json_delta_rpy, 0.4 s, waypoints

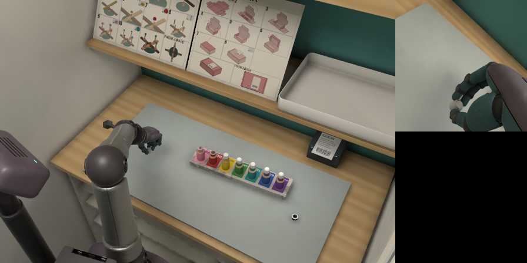R 513 127 91, 0 0 -100, 98 -19 0, 11, tips 15 33 124, 23 59 125, 6 58 125, -10 41 57, -22 41 52. Base. Camera -416 -421 1277, 65 24 -72, 31 -95 -4

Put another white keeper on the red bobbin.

{"arm": {"position": {"x": 22.3, "y": -108.9, "z": 33.0}, "rotation": {"roll": -0.5, "pitch": -0.2, "yaw": 1.1}, "grip": 0.00, "thumb": {"thumb_x": 0.4, "thumb_y": 7.7, "thumb_z": -2.1}, "index": {"index_x": 0.1, "index_y": -3.4, "index_z": -1.4}, "middle": {"middle_x": -0.3, "middle_y": -4.4, "middle_z": -1.7}, "ring": {"ring_x": -0.9, "ring_y": 1.6, "ring_z": -1.5}, "little": {"little_x": 0.1, "little_y": 0.8, "little_z": -1.7}}, "base": {"forward": 0.1, "left": 0.2, "turn_left": 0.0}}
